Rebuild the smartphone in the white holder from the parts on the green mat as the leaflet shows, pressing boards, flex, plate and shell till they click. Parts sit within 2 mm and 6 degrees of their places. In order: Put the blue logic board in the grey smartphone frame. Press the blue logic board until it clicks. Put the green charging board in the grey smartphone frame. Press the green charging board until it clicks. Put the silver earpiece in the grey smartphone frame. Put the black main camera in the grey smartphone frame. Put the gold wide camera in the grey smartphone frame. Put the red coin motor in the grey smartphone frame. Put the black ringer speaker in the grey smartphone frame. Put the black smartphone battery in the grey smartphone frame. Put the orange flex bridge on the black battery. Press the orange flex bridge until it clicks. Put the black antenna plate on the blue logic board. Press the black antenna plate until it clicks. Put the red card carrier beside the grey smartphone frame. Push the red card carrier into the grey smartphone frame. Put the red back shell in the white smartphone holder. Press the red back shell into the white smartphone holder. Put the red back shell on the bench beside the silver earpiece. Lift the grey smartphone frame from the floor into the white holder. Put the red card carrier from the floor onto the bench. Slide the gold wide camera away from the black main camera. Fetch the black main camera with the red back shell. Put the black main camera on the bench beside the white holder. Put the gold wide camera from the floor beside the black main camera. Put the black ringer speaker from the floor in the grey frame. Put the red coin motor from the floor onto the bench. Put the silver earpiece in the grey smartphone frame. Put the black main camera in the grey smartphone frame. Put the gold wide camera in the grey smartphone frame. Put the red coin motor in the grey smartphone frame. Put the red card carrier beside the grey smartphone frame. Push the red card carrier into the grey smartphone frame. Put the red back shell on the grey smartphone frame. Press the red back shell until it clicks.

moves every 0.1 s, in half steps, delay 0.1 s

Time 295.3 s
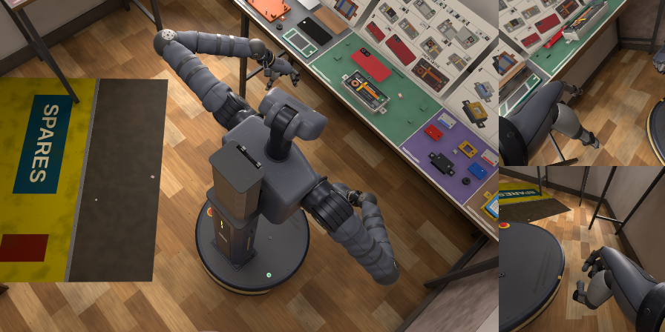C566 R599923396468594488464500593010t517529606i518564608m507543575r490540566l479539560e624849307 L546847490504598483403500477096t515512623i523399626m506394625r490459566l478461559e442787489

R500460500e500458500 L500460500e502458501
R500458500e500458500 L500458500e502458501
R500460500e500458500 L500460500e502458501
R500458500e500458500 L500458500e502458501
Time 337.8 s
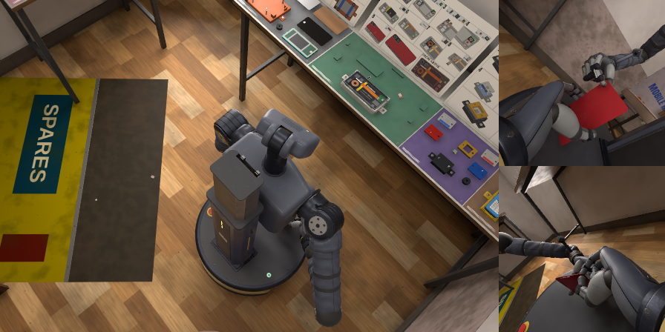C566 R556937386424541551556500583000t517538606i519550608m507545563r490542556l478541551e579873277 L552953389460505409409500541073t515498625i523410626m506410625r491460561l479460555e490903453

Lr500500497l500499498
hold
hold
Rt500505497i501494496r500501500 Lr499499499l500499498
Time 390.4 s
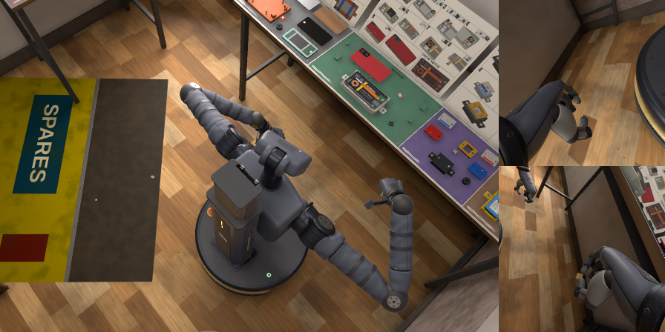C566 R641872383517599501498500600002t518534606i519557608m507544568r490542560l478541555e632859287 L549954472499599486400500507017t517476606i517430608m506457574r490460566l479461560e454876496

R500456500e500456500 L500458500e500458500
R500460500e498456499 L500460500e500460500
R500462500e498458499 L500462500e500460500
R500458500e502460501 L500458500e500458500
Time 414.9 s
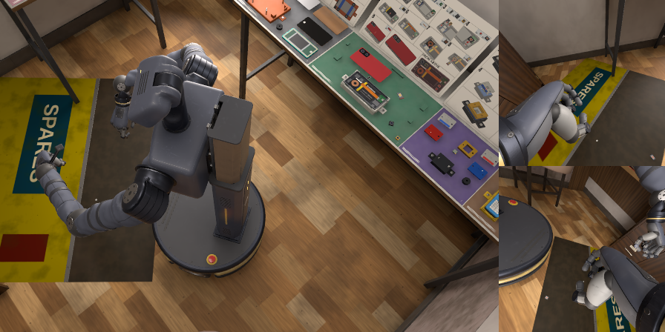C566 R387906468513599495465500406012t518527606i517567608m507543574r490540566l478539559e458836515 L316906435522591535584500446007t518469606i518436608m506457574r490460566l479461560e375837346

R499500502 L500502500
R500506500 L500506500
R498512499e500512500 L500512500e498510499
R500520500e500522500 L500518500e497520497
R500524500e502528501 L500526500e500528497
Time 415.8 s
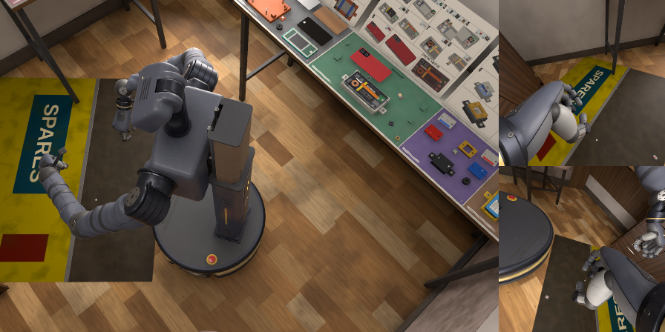C566 R387914468513599495465500406012t518527606i517567608m507543574r490540566l478539559e458844515 L316914435522591535584500446007t518469606i518436608m506457574r490460566l479461560e375845346

R500552500e500546497 L500552500e502544507
R500546500e500542500 L500544500e500542503
R501542498e500542500 L500542500e500542500
R500540500e502542501 L500540500e500542500
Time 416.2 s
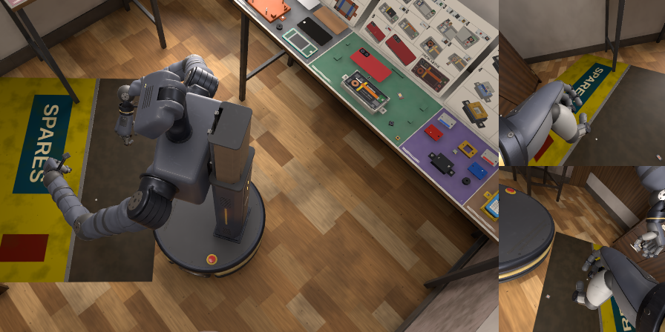C566 R387925468513599495465500406012t518527606i517567608m507543574r490540566l478539559e458853514 L316925435522591535584500446007t518469606i518436608m506457574r490460566l479461560e375854347

R500540500e500542500 L500542500e500542500
R500540500e500540500 L500542500e500542500
R500542500e500542500 L500542500e500542500
R500544500e500542500 L500542500e500542500
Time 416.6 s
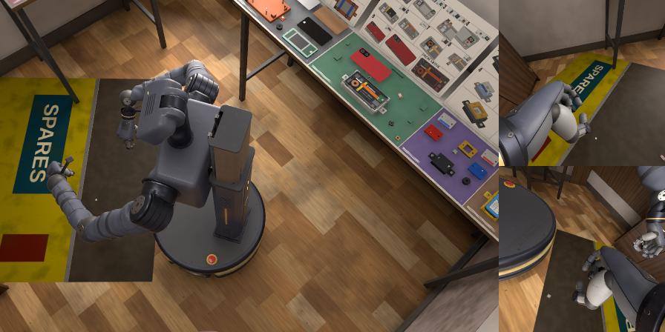C566 R387933468513599495465500406012t518527606i517567608m507543574r490540566l478539559e458862515 L316934435522591534584500446007t518469606i518436608m506457574r490460566l479461560e375863347

R500542500e500542500 L500540500e498542499
R500542500e500542500 L500542500e500542500
R500540500e500542500 L500542500e500542500
R500540500e502542501 L500540500e500542500
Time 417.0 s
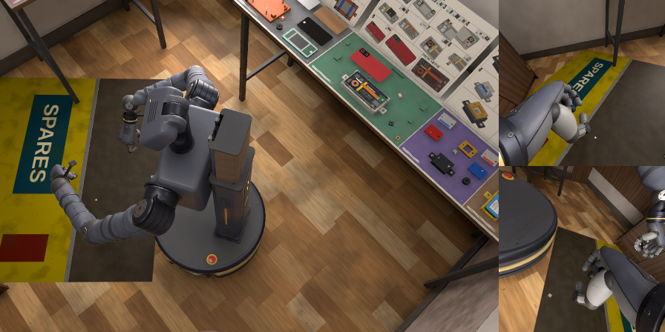C566 R387943468513599495465500406012t518527606i517567608m507543574r490540566l478539559e458872515 L316943435522591534584500446007t518469606i518436608m506457574r490460566l479461560e375873347

R500542500e500542500 L500542500e500542500
R500542500e500542500 L501542498e500542500
R500540500e500540500 L500542500e500542500
R500540500e502540501 L500540500e498542499
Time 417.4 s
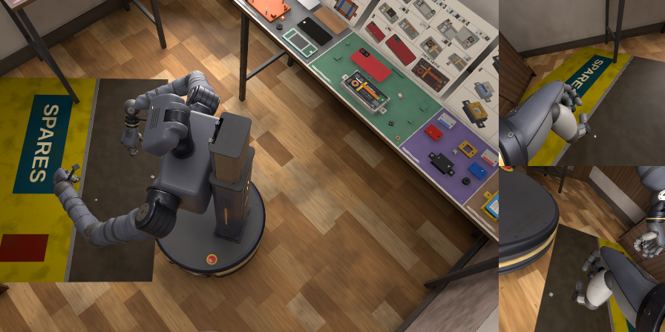C566 R387952468513599495465500406012t518527606i517567608m507543574r490540566l478539559e458881514 L316952435522591534584500446007t518469606i518436608m506457574r490460566l479461560e375882347

R500542500e500542500 L500542500e500542500
R500542500e501542498 L500542500e500542500
R500540500e500542500 L500542500e500542500
R500544500e500542500 L500542500e500542500
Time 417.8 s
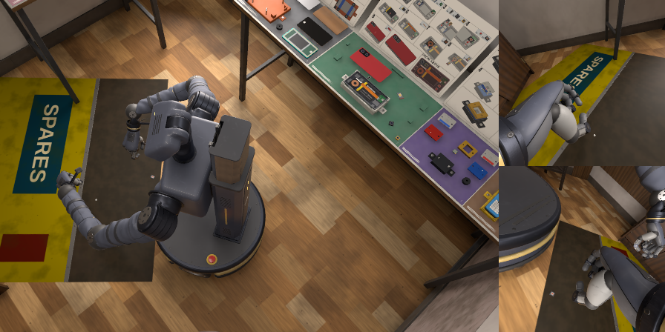C566 R387961468513599495465500406012t518527606i517567608m507543574r490540566l478539559e458890515 L316961435522591535584500446007t518469606i518436608m506457574r490460566l479461560e375891347

R500542500e500542500 L500542500e500542500
R500540500e502542501 L500540500e500542500
R500540500e500542500 L500540500e500542500
R500540500e500540500 L500540500e500542500
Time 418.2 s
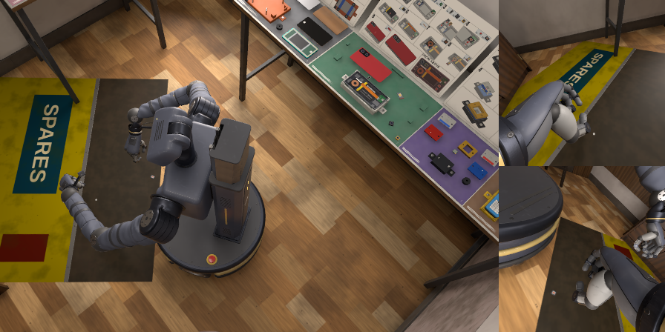C566 R387970468513599495465500406012t518527606i517567608m507543574r490540566l478539559e458899515 L316970435522591535584500446007t518469606i518436608m506457574r490460566l479461560e375900347

R500542500e500542500 L500542500e500542500
R500542500e500542500 L500542500e500542500
R500542500e500542500 L500542500e500542500
R500540500e500542500 L500540500e500542500
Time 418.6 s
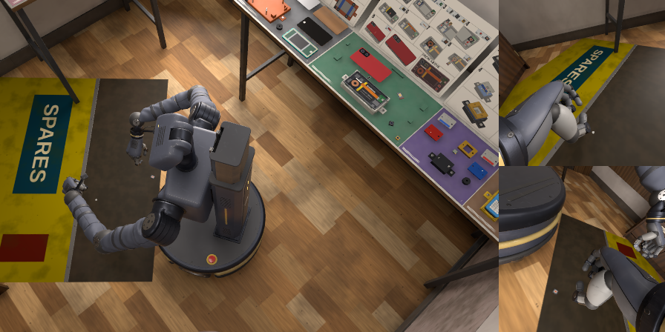C566 R387979468513599495465500406012t518527606i517567608m507543574r490540566l478539559e458908515 L316979435522591534584500446007t518469606i518436608m506457574r490460566l479461560e375909347

R500540500e502542501 L500540500e500542497
R501544498e500544500 L500544500e500542500
R500544500e500542500 L498544499e500542500
R500542500e500542500 L500540500e500542500
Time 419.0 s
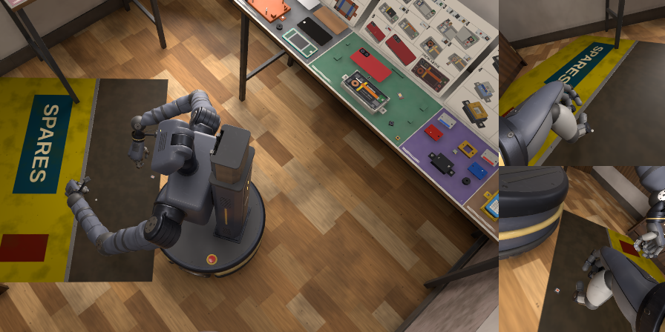C566 R387988468513599495465500406012t518527606i517567608m507543574r490540566l478539559e458917515 L316988435522591535584500446007t518469606i518436608m506457574r490460566l479461560e375918347

R500542500e500542500 L500542500e500542500
R500542500e500542500 L501542498e500542500
R500540500e500540500 L500540500e501542498
R500536500e502540501 L500536500e500540497
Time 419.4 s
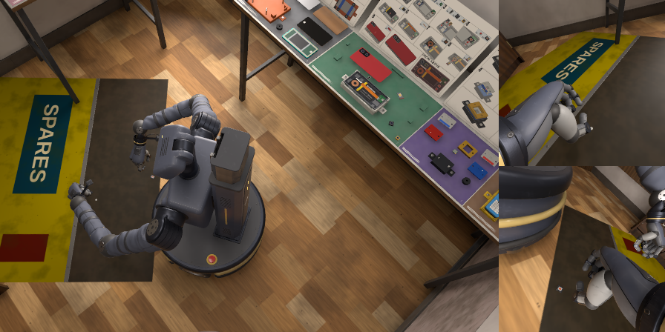C566 R387997468513599495465500406012t518527606i517567608m507543574r490540566l478539559e458926515 L316997435522591534584500446007t518469606i518436608m506457574r490460566l479461560e375927347

R500532500e502538504 L500532500e497538495
R500526500e502532504 L500526500e498534493
R500518500e500522503 L500520500e500524497
R500512500e500514500 L500512500e500514500
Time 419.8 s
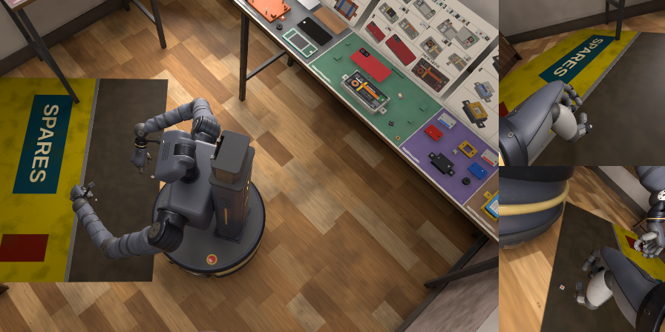C566 R387999468513599495465500406012t518527606i517567608m507543574r490540566l478539559e458934515 L316999435522591534584500446007t518469606i518436608m506457574r490460566l479461560e374935346

hold
L500502500
hold
hold
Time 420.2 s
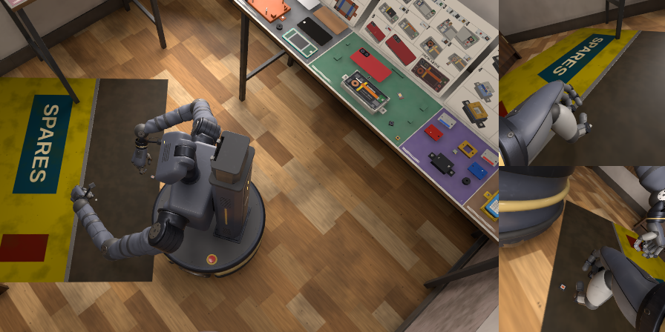C566 R387999468513599495465500406012t518527606i517567608m507543574r490540566l478539559e458936515 L316999434522591534584500446007t518469606i518436608m506457574r490460566l479461560e374937346

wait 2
R500508500e500508500 L500508500e500508500
R500522500e500522500 L500522500e500522500
R500538500e500536500 L500538500e500536500
R500550500e500546497 L500550500e502544504
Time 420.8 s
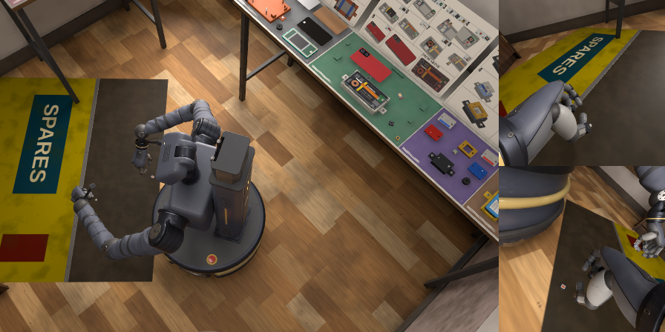C566 R387999468513599495465500406012t518527606i517567608m507543574r490540566l478539559e458938515 L316999434522591534584500446007t518469606i518436608m506457574r490460566l479461560e375939346

R500554500e498548496 L500554500e502546507
R500548500e500544497 L500548500e502544504
R500542500e500542500 L500542500e500542500
R500540500e500542500 L500540500e498542499
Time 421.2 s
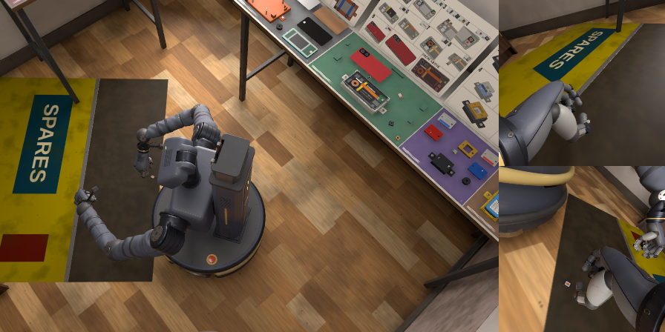C566 R387999468513599495465500406012t518527606i517567608m507543574r490540566l478539559e458947514 L316999434522591535584500446007t518469606i518436608m506457574r490460566l479461560e375948347

R500534500e502538504 L500534500e498540493
R500518500e502526504 L500518500e497528492
Le498512496
hold
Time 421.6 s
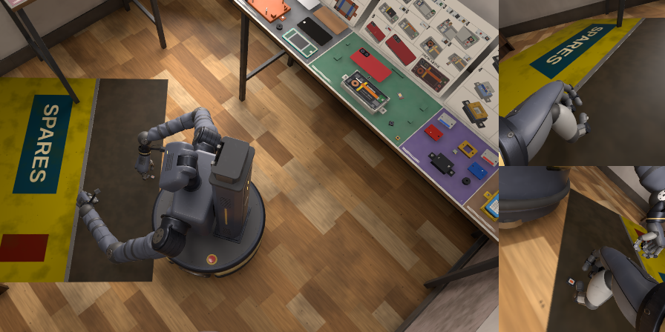C566 R387999468513599495465500406012t518527606i517567608m507543574r490540566l478539559e458955515 L316999435522591534584500446007t518469606i518436608m506457574r490460566l479461560e374956346

hold
hold
R500516503 L503518497
R500532506 L507532495
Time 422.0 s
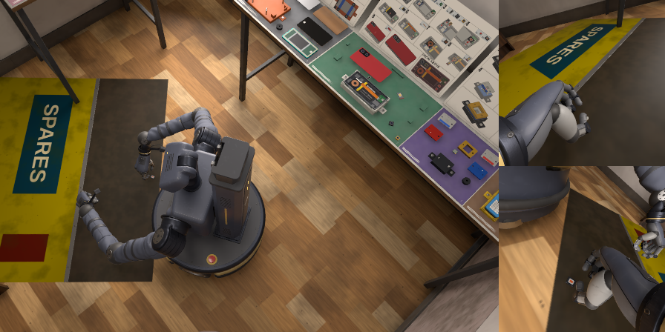C566 R387999468513599495465500406012t518527606i517567608m507543574r490540566l478539559e458955515 L316999435522591534584500446007t518469606i518436608m506457574r490460566l479461560e374957346

R502540504498502499500 L507538495
R502534504 L504532495
R502520504 L504520498
L501508498
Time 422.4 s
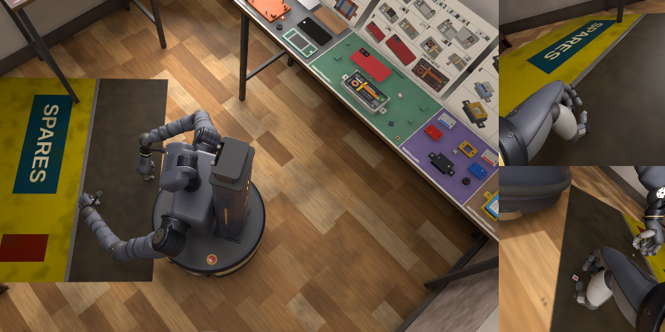C566 R387999469514599494464500407012t518527606i517567608m507543574r490540566l478539559e458958513 L317999434522591534584500446007t518469606i518436608m506457574r490460566l479461560e376959349

hold
hold
R498512496502508501500
R498522493502514501500
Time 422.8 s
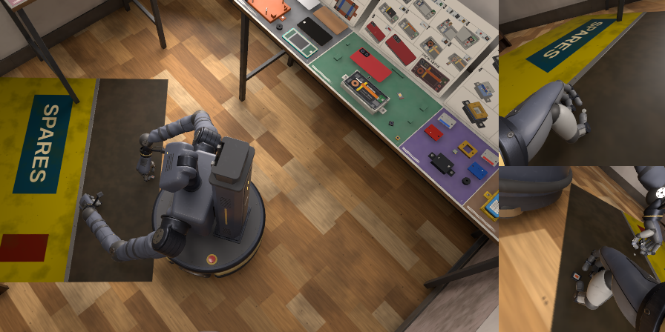C566 R387999469513599495464500407012t518527606i517567608m507543574r490540566l478539559e458958513 L318999433522591535584500446007t518469606i518436608m506457574r490460566l479461560e377959349

R498526493502512501500
R500522497
R500514500
hold
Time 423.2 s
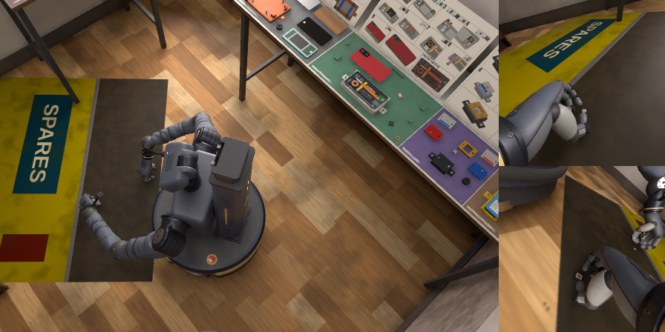C566 R387999468512599495458500409012t518527606i517567608m507543574r490540566l478539559e459960511 L318999433522591534584500446007t518469606i518436608m506457574r490460566l479461560e377959349

hold
hold
Rt500505500i501495500
hold
Ri501495500
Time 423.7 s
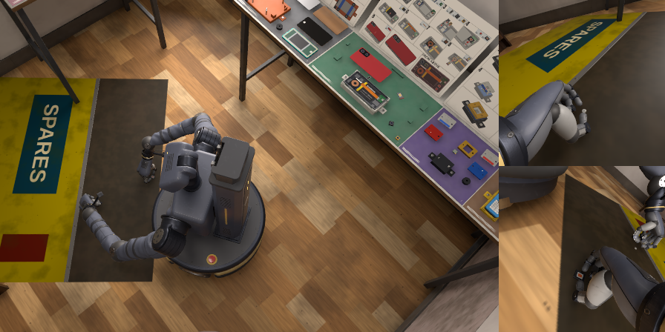C566 R387999468512599495458500409009t518530606i518564608m507543574r490540566l478539559e459960511 L318999433522591535584500446007t518469606i518436608m506457574r490460566l479461560e377959349

Rt500502500i500496500
hold
Rt500498499i500499499
Rt500500498i500497498m500500497r500501498l501500498
Rr500500497
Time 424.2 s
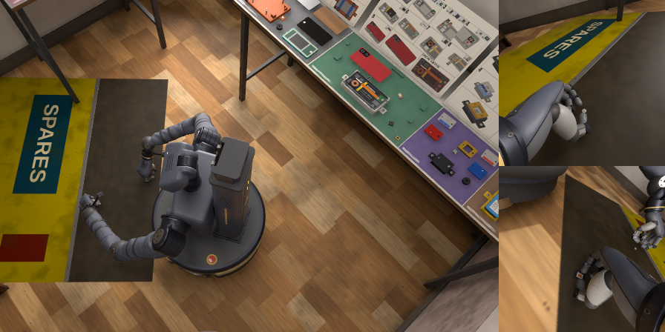C566 R387999468512599495458500409006t517531607i518561608m507543574r490540566l478539559e459960511 L318999433522591535584500446007t518469606i518436608m506457574r490460566l479461560e377959349

Rt500503499i500497499m500500497r500500497l501500497
Rm500500497r500500497
Rm500500497r500500497l500500498
Rm500500497l500501498
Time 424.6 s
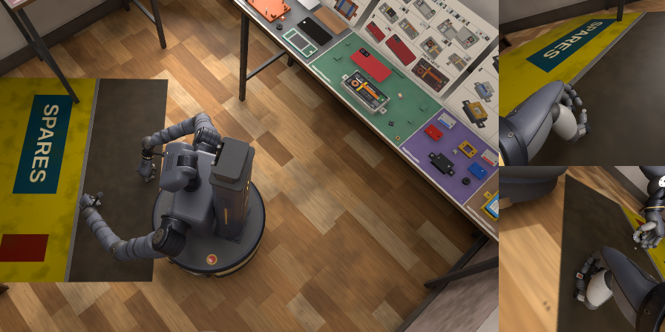C566 R387999468512599495458500409005t518531606i518560608m507543570r490540562l479539556e459960511 L318999433522591535584500446007t518469606i518436608m506457574r490460566l479461560e377959349

Rr500501498
Rt500501499m500501498l500501499 L497506503
L493518508497498500500
L491524508
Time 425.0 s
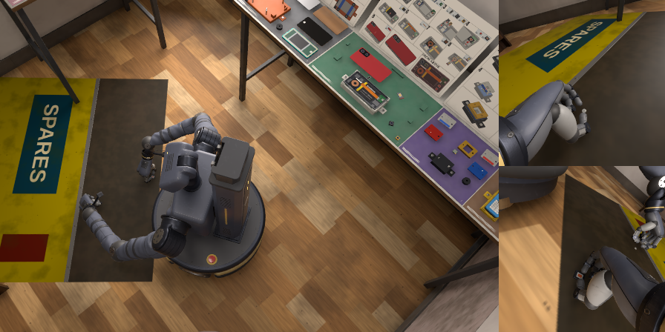C566 R387999468512599495458500409005t518532606i518561608m507543567r490541560l479541554e459960511 L317999434522591535584500446007t518469606i518436608m506457574r490460566l479461560e377959350

L495522506500500500500
L496516502
L500508500
L500502500
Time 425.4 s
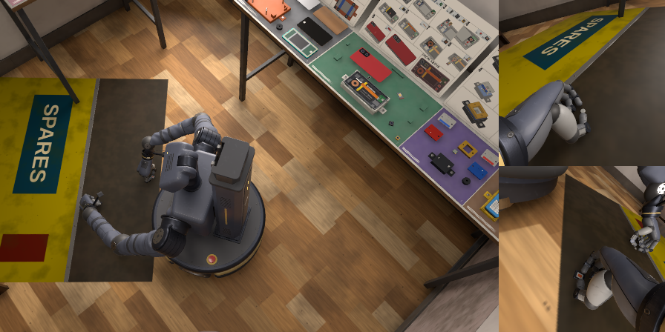C566 R387999468512599495458500409006t518532606i518561608m507544566r490541560l478541554e459960511 L316999435522591534585500447007t518469606i518436608m506457574r490460566l479461560e378959356

hold
hold
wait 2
L500502500
hold
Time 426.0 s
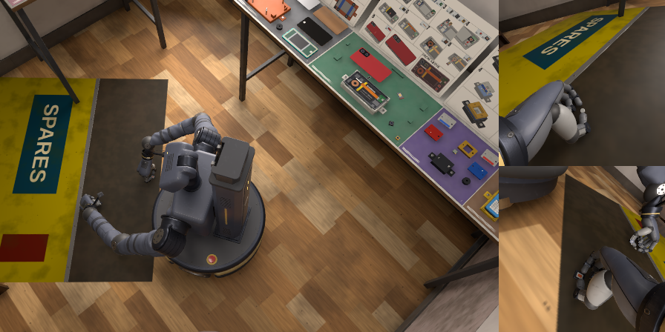C566 R387999468512599495458500409006t518532606i518561608m507544566r490541560l478541554e459960511 L316999435522592534585500447007t518469606i518436608m506457574r490460566l479461560e378959357

hold
Lt500496500i500504500
hold
Lt500496500i501505500
Li501505500
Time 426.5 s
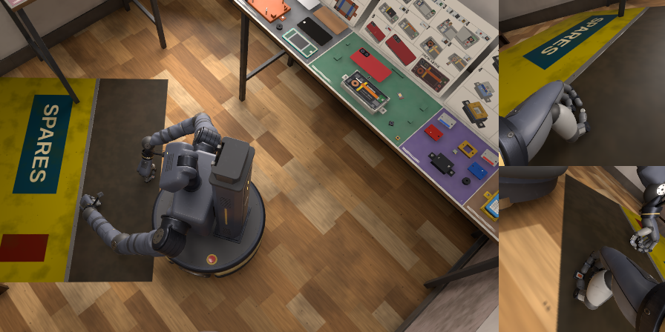C566 R387999468512599495458500409006t518532606i518561608m507544566r490541560l478541554e459960511 L316999435521592534585500447003t518466606i518439608m506457574r490460566l479461560e378959357

hold
Lt500499500i500505500
Lt500498500i500505500
Lt500502500i499500500
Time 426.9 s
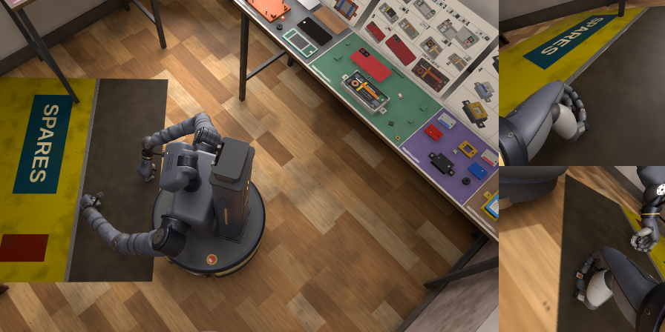C566 R387999468512599495458500409006t518532606i518561608m507544566r490541560l478541554e459960511 L316999435521592534585500447000t518464606i519444608m506457574r490460566l479461560e378959357

Lt500499499i500502499r500500499l500500499
Li500502498m500500497r500500497l500500497
Lt500498499i500503499
Lm500500497r500500497l500500497
Lt500497499m500500497r500500497l500500498
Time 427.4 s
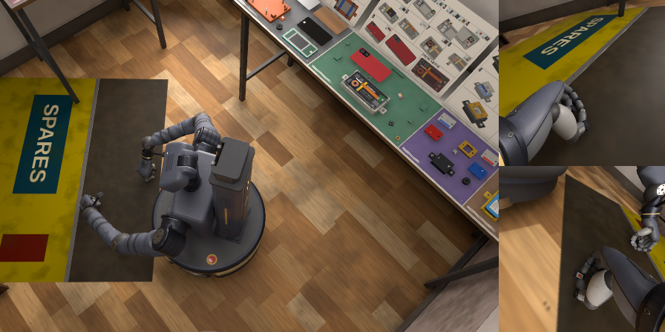C566 R387999468512599495458500409006t518532606i518561608m507544566r490541560l478541554e459960511 L316999435521592534585500447000t518465606i519444608m506457571r490460564l479461557e378959357

Lm500500497l500500498
Lm500500497r500499498l500499498
hold
hold
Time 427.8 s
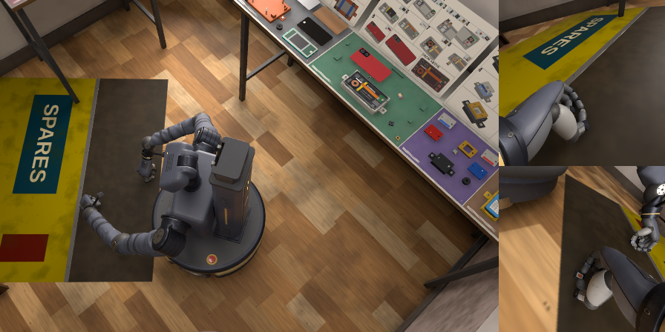C566 R387999468512599495458500409006t518532606i518561608m507544566r490541560l478541554e459960511 L316999435521592534585500447000t518465606i519444608m506457567r491460561l479460554e378959357

R500492500 L500492500m500499499r499499499
R500484500 L500484500
R498480499 L500478500
R498480499 L500480500t500498499m500500501
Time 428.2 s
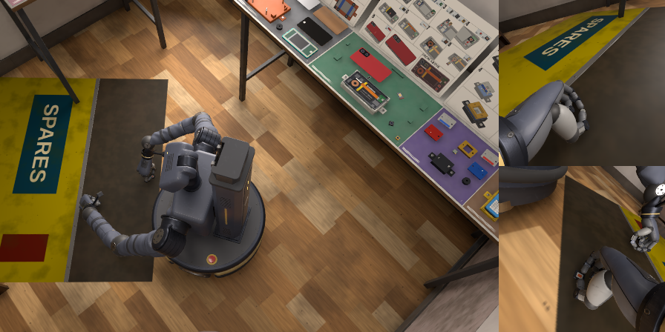C566 R387999468512599495458500409006t518532606i518561608m507544566r490541560l478541554e459960511 L316999435521592534585500447000t517465606i519444608m506456566r490459560l479460554e377959355

R500480500 L500480500
R502482501 L500480500l500500501
R500488500 Lm500500501r500500501
hold
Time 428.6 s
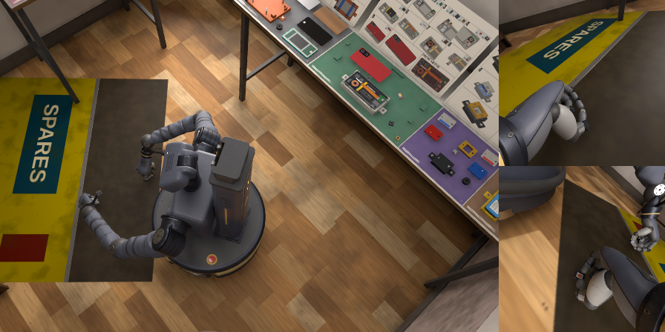C566 R387999468512599495458500409006t518532606i518561608m507544566r490541560l478541554e460958513 L316999435521592534585500447000t517465606i519445608m506456567r490459560l478460554e376958351

hold
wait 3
L499498502
hold
hold
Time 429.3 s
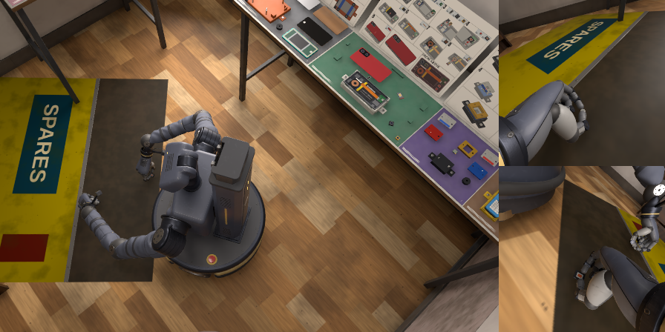C566 R387999468512599495458500409006t518532606i518561608m507544566r490541560l478541554e460958513 L316999435522592534585500447000t517465606i519445608m506456568r490459561l478460555e376958351

L500500500
hold
R502496501 L501498498
R500478506500504500500 L505482488499502502500
R501456511502506501500 L510462477495506503500e488488447
R501434517502508504500 L515446468493508505500e486482429
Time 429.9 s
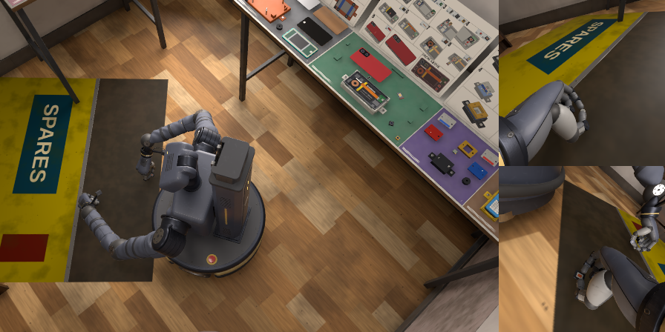C566 R387999468512599494457500410006t518532606i518561608m507544566r490541560l478541554e460957514 L316999434521592533584500446000t517465606i519445608m506456568r490459561l478460555e376958349

R500422518503508505500 L519436461493510505500
R501420520503508505500 L520434456493510505500
R501420520502510504500 L519432458493510505500
R501420520502510504500 L520434459493510505500t501497499i501503498
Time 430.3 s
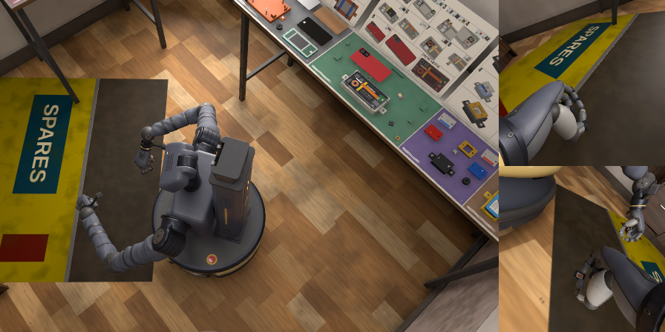C566 R387999472508600496451501413006t518532606i518561608m507544566r490541560l478541554e465950520 L320999426519594527581501441000t517465606i519445608m506456568r490459561l478460555e373954333

R501418520503510503500 L520432459493510505500i501504498r500500499l501500499
R501420520503510503500 L519432458493510505500m500500499
R501420520502508504500e514450526 L519432458493510505500
R501420520502508504500e516450525 L519432458493512505500r500499499
